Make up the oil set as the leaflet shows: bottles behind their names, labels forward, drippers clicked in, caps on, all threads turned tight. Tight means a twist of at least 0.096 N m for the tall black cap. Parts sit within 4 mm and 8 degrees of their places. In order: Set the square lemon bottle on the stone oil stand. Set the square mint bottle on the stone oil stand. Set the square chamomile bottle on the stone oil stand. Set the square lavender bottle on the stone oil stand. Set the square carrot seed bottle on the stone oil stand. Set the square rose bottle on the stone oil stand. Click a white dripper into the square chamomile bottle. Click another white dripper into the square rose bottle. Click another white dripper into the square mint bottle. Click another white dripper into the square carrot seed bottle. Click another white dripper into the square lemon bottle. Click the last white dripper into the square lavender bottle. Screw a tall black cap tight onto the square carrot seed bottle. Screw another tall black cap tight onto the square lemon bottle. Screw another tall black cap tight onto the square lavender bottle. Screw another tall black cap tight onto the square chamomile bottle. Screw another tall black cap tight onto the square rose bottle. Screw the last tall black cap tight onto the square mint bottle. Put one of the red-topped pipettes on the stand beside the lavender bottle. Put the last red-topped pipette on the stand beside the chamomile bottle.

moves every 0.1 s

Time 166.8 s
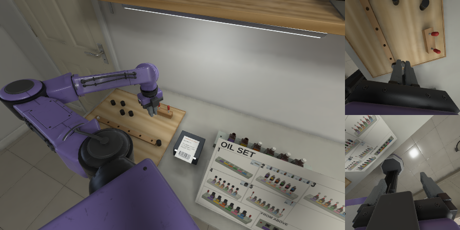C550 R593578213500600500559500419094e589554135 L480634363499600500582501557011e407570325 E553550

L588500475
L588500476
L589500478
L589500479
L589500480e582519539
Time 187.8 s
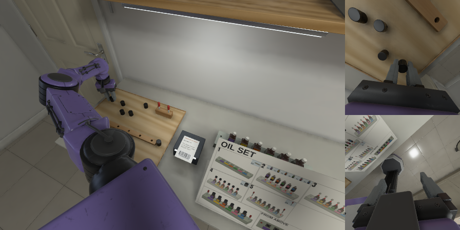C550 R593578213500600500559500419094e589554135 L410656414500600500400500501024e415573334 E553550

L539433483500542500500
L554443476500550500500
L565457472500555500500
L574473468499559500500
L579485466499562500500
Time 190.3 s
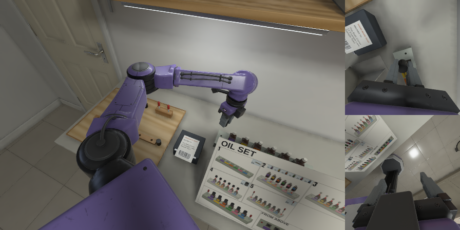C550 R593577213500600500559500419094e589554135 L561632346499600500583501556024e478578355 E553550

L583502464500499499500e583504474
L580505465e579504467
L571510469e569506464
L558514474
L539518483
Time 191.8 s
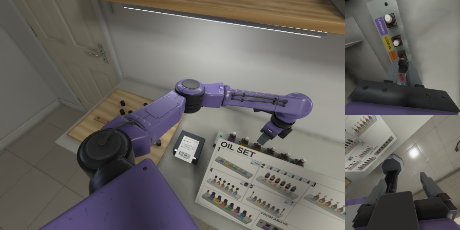C550 R592578213500600500559500419094e589554135 L597641331500600500582500557024e513583339 E553550

hold
hold
L500505501500495500500
L500510501500488500500
L500513501500472500500e501504499
L500512501500456500500e502502499
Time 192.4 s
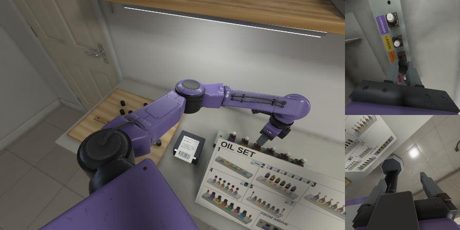C550 R592578213500600500559500419094e589554135 L597643331500600500575500566024e513583339 E553550

L499509500500442500500e501499500
L498506500500434500500e501493501
L498504499500431500500e501491501
L499505498500431500500e502490500
L501505499499432500500e503491499
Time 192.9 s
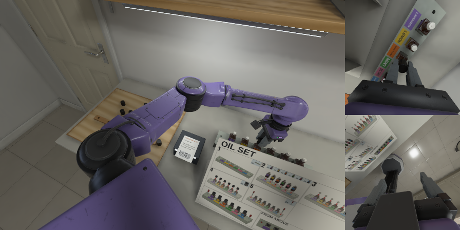C550 R593578213500600500559500419094e590554136 L597645331500600500498500600024e514580339 E553550

L503505500499436500500e504492498
L502505501499445500500e502494499
L500506502500457500500
L500506501500473500500
L499505500
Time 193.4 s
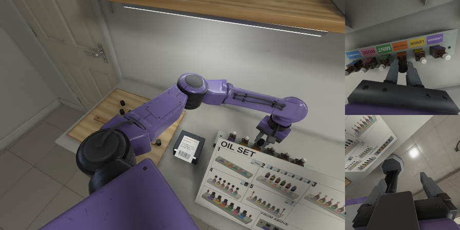C550 R592578213500600500559500419094e589554135 L596646331500600500433500574024e514577338 E553550

hold
hold
hold
hold
L500501501500524501500
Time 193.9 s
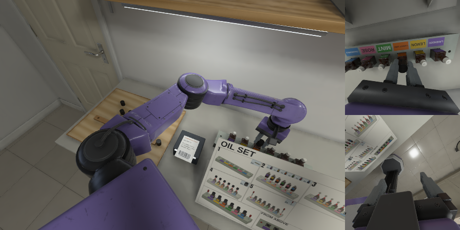C550 R592578213500600500559500419094e589554135 L596647331501600500430500571024e514577339 E553550

L500501501500549500500e500510500
L500502500500569500500
L499502500500576500500e499516500
L499502500500578500500
L499502500500578500500e497514500
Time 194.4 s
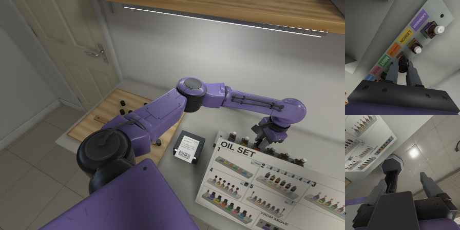C550 R593578213500600500559500419094e589554135 L597647331500600500505500600024e513582339 E553550

L500501501500578500500
L500501501500578500500e498512499
L500501501500579500500
L499501500501579500500e500514498
L499501500501579500500
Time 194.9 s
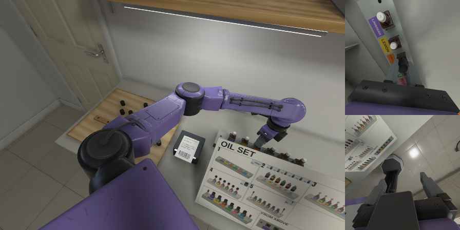C550 R592578213500600500559500419094e589554135 L597647331500600499591500542024e513586338 E553550

L499501500501579500500e499513498
L499501501500578500500
L499502501500578500500e500512497
L499502501500578500500
L500502500500579500500e500511496
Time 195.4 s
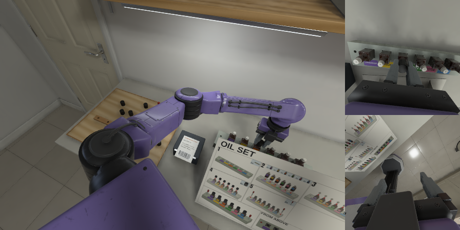C550 R592578213500600500559500419094e589554136 L596647331500600499580500439024e513590337 E553550

L500502500501579500500
L500502500501579500500e499510497
L499501501500579500500
L499501501500575500500e499511497
L499501501500554500500
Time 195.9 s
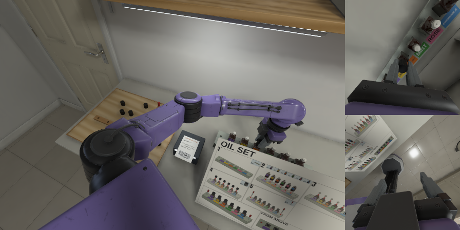C550 R592578213500600500559500419094e589554136 L596647331500600500483500401024e513594336 E553550

L499501501500526500510
L500501501500487500500
L500500501500455500500e500495502
L500498500500433500500
L500499499500423500500e500492503
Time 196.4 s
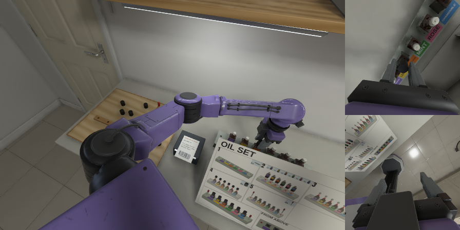C550 R592578213500600500559500419094e589554135 L596648331500600500497500400034e513593336 E553550

L500499499500420500500
L500500499500420500500e500492502
L500499500500420500500
L500500500500420500500e502492501
L500500501500419500500
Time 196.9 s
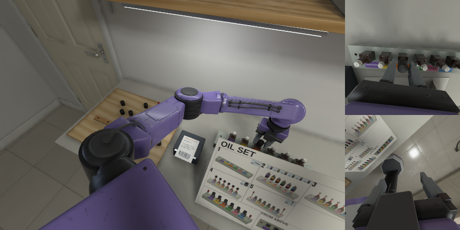C550 R592578213500600500559500419094e589554135 L596647331500600500588500453034e513589338 E553550

L500500500499419500500e502493501
L499500500500419500500
L500499500500419500500e501491501
L499499500500420500500
L500499500499420500500e502490501
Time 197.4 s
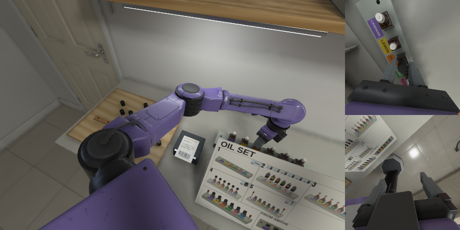C550 R592578213500600500559500419094e589554135 L596648331500600500581500559034e513586338 E553550

L500500500499420500500
L500500500499419500500e503491500
L500500500500419500500
L500500500500419500500e501489500
L499500500500420500500
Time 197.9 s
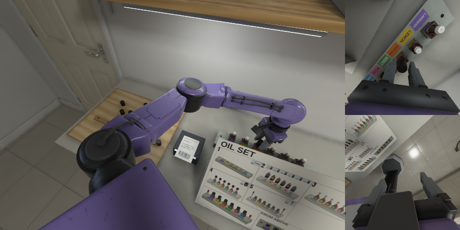C550 R592578213500600500559500419094e589554135 L597648331500600500483500598034e514581338 E553550

L499500500499420500500e501488500
L500499500499420500500
L500499500499419500500e503487499
L500500500500419500500
L500500500500419500500e502488498
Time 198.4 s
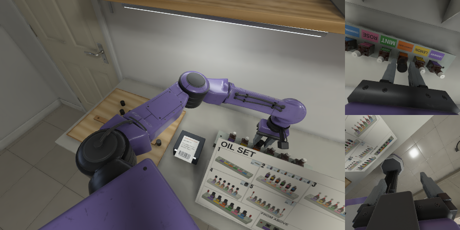C550 R592578213500600500559500419094e589554135 L596647331500600500404500527034e514575338 E553550

L500500500500420500500
L499500501499424500500e504487497
L500499501500444500500
hold
L500499500
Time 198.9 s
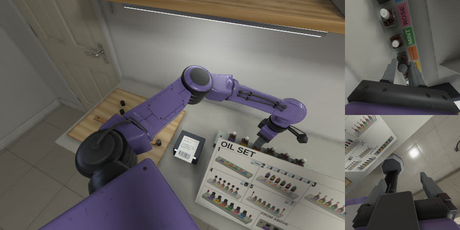C550 R592578213500600500559500419094e589554135 L597647331500600500419500441034e516570337 E553550

hold
hold
hold
L500500500500525500486e499508502
L500500500500550500500
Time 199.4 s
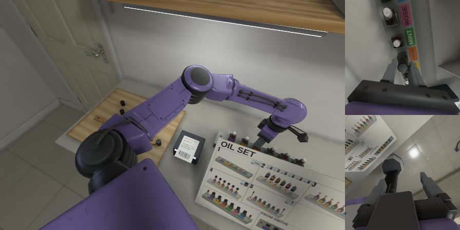C550 R592578213500600500559500419094e589554135 L597647331500600500418500442024e516570337 E553550

L500501500500570500500e497516504
L499501500500577500500
L499501500500579500500e496517503
L499501500500580500500
L499501500500581501500e497517501
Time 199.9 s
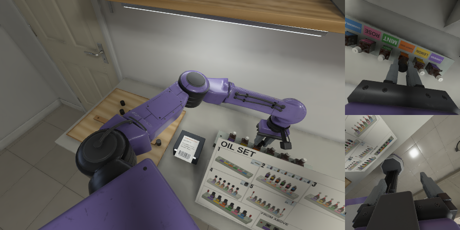C550 R592578213500600500559500419094e589554135 L597647331501600500408501540024e514576338 E553550

L499501500500581501500
L499501501500581501500e500514499
L499501501500580500500
L498501501501580500500e499515500
L499501501501580500500
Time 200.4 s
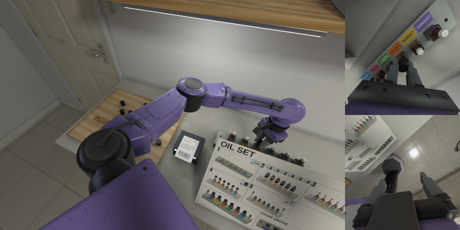C550 R592578213500600500559500419094e589554136 L597648331501600499495501600024e513582339 E553550

L499501501501581500500e499514499
L499501501501581500500
L499501501501581500500e499512499
L499501501501580500500
L499501501501580500500e501512498
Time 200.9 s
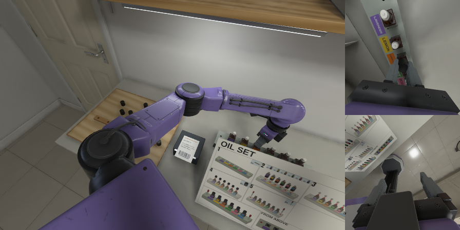C550 R592578213500600500559500419094e589554136 L596648331500600499588500548024e513586338 E553550

L499501501501580500500
L500501501500581500500e500512497
L500501501500581500500
L500501501500581500500e499511497
L500501500501581500500e499511497
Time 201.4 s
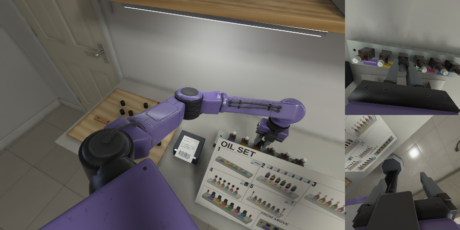C550 R592578213500600500559500419094e589554136 L596648331500600499581500442024e513590338 E553550

L500501500501580499500
L500501500501580500500e501511496
L500501501500581500500
L500501501500577500500e500510496
L499501501500557500500
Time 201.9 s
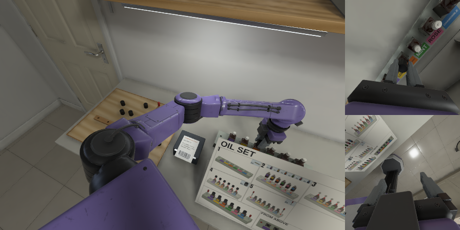C550 R592578213500600500559500419094e589554136 L597648331500600500485500401024e513594336 E553550

hold
hold
hold
L500500501
hold
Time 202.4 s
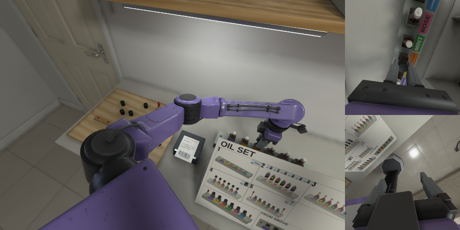C550 R592578213500600500559500419094e589554136 L596648331500600500459500409024e513595336 E553550

L500500501500501500512
hold
hold
L500500500500501500500
L500495499
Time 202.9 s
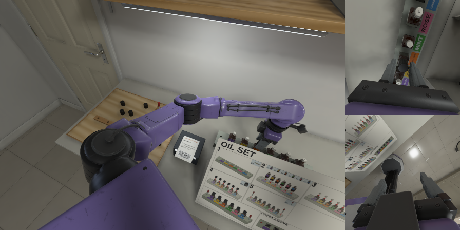C550 R592578213500600500559500419094e589554135 L596648331500600500458500409036e513595336 E553550

L500485499
L492477503500497500500
L478475510500490500500
L459479519500481500500e463494529
L442485528500471500500e444494536
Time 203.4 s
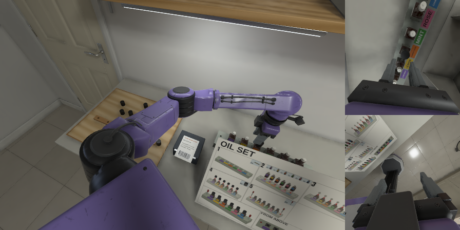C550 R592578213500600500559500419094e589554136 L589640334501600500469500405036e507592341 E553550

L430491533499462500506e433495536
L423495535499455501500e425490533
L421498535499450501500e423489526
L420499535499447501500e421486519
L420500536499445501500e421484512
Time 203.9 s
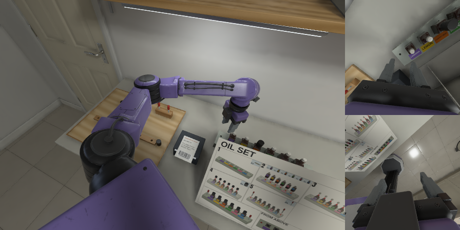C550 R592578213500600500559500419094e589554135 L559638349501600500532500405042e478589354 E553550

L420500536499443501500e420484504
L421501536499443501500
L421500536499444501500
L421501536499445501500
L420500536499447501500
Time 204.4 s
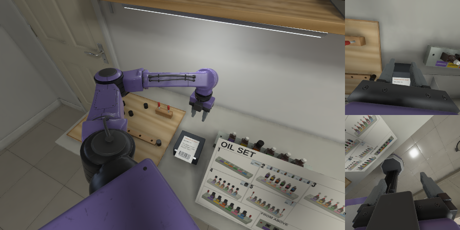C550 R593578213500600500559500419094e589555135 L528639363501600500589499454042e447582353 E553550

L420500536499451501500
L420500536500455501500
L419500536500464501500
L419500537500476501500
L419500537500487501500
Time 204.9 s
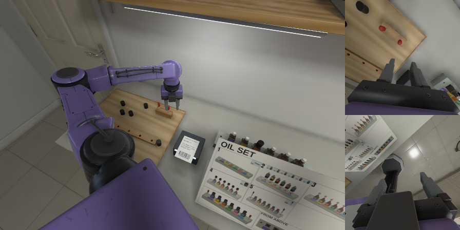C550 R593578213500600500559500419094e589555135 L496639378501600500600499505042e423574342 E553550

L419500537
L419500537e471488471
L419500537e477490475
L419500537e482492479
L419500537e487496484
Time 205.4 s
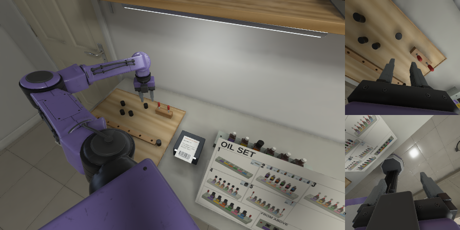C550 R593578213500600500559500419094e589554135 L464639394500600500600500508042e412569331 E553550

L419501537e491497488
L420504537
L422511536
L426521534
L438532528
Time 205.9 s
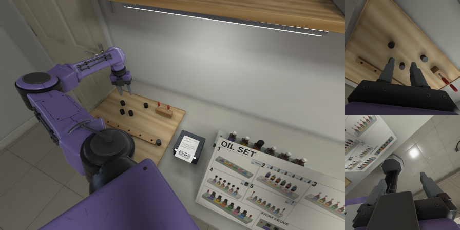C550 R593577213500600500559500419094e589554136 L433642408501600499600500508042e410569329 E553550

L454541521
L472541513
L486535507
L496524503
hold
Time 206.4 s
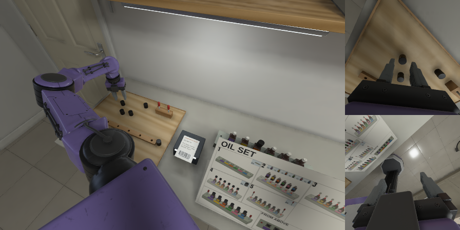C550 R593578213500600500559500419094e589554135 L423656413500600500600500508042e414573334 E553550

L501506500
hold
hold
L500500500
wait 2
L500499499
hold
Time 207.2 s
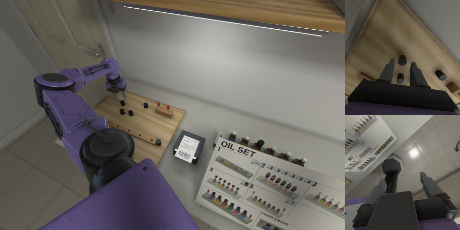C550 R593578213500600500559500419094e589554135 L423657413500600500600500508042e414573334 E553550

hold
L500500499
hold
hold
L500506500
L500512500
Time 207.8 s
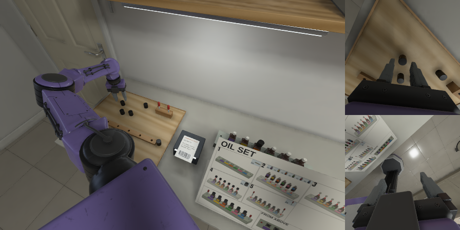C550 R593578213500600500559500419094e589554135 L423658413500600500600500508042e414573334 E553550

L500519500
L500522500
L500520500
L500515499
L500509499
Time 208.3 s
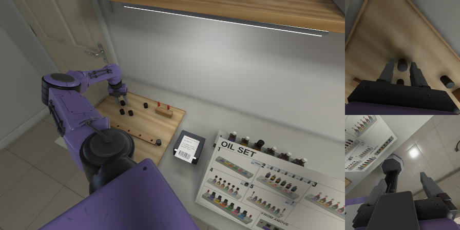C550 R593578213500600500559500419094e589554135 L423665412500600500600500508042e417575336 E553550

hold
hold
hold
L500500500500499500472
hold
hold
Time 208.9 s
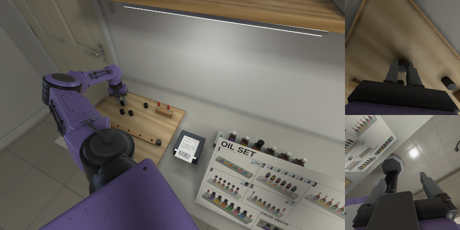C550 R593578213500600500559500419094e589554135 L423666412500600500600500508024e417575337 E553550

hold
L500498500
L500489500
L501477500
L506458497
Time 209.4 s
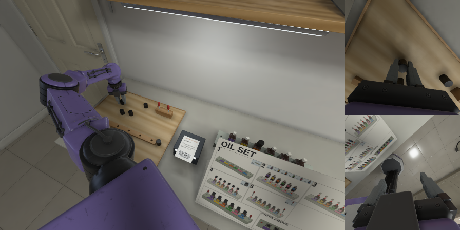C550 R593578213500600500559500419094e589554135 L423662412500600500600500508024e416574336 E553550

L513443494
L526434488
L540433481
L556444474
L568458469
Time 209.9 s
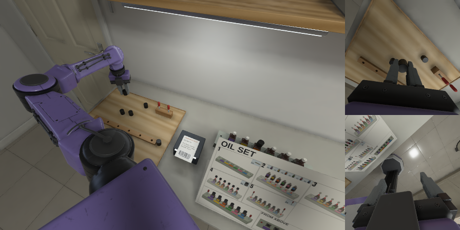C550 R593578213500600500559500419094e589554136 L437638406500600501600500509024e409570328 E553550

L576474465e500491499
L580486463e506493507
L583494462
L584499461
L584500461
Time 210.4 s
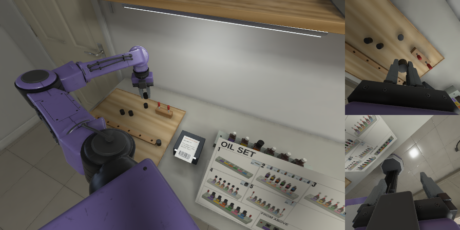C550 R592578213500600500559500419094e589554135 L469633391499600501600501509024e411568330 E553550

L584501461499499499500
L583500461499491499500
L583500461499480499500
L582500462500468500500
L581500462500459500500
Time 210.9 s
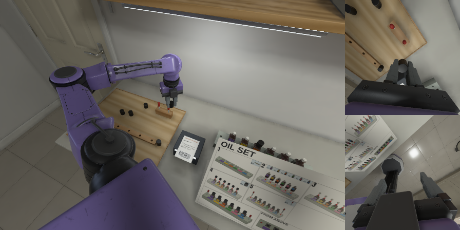C550 R593578213500600500559500419094e589554135 L502633376500600500595500531024e423573342 E553550

L581500463500452500500
L580500463500447499500
L580500463500443499500e565521525
L580500463500442500500
L580500463500441500500
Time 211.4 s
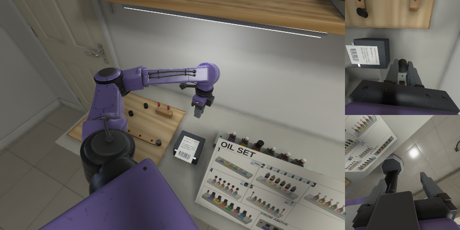C550 R593578213500600500559500419094e589555135 L534634361499600500550501587024e448581353 E553550

L580500463500441500500
L580499463501442499500
L580500463501444499500e579498497
L579501463501447499500e579497490
L577504464500452499500e578499483
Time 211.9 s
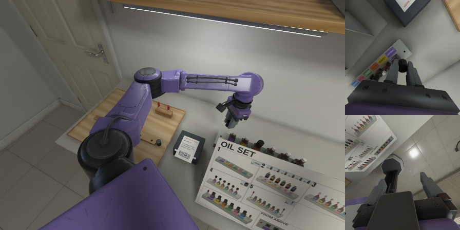C550 R592578213500600500559500419094e589554135 L566634346499600500475500597024e480582355 E553550

L568508468500460499500e569500479
L557513474500469499500
L537518483500481499500
L520519492
L507515498500496499500
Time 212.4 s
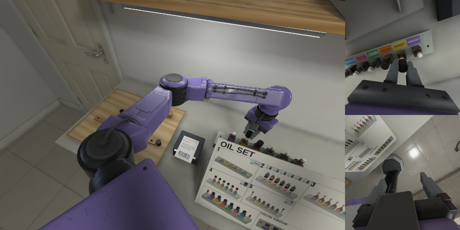C550 R592579213500600500559500419094e589555136 L584640337499600500444500583024e501583347 E553550

hold
hold
hold
hold
L501505500500496500500
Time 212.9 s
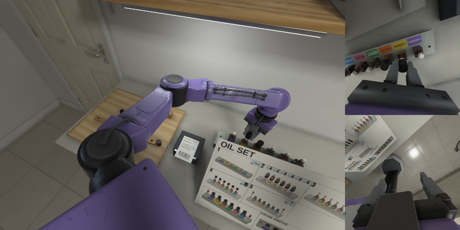C550 R592578213500600500559500419094e589555135 L584641337500600500443500582024e501584347 E553550

L501510500500490500500
L501514501500477500500e501504499
L500513501500463500500e500501500
L499510501500452500500e498499501
L498505501500445500500e498494502
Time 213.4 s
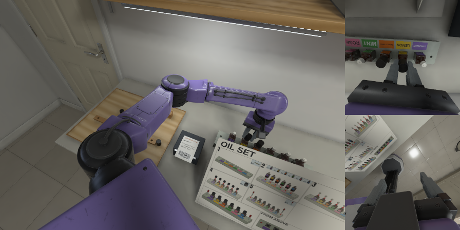C550 R592578213500600500559500419094e589554135 L585645337500600500415500552024e501584346 E553550

L498503500500443500500e498492502
L499503499500442500500
L500504499500444500500e502492500
L502503500500447500500e504492499
L501501500500455500500
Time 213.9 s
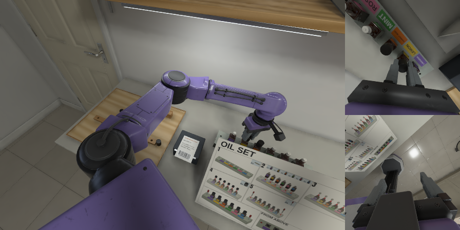C550 R592578213500600500559500419094e589554135 L584646337500600500403500477024e501580347 E553550

L499500500500465500500
L498502500500478500500
L499504500e500502500
L500505501e499504500
Le499504500
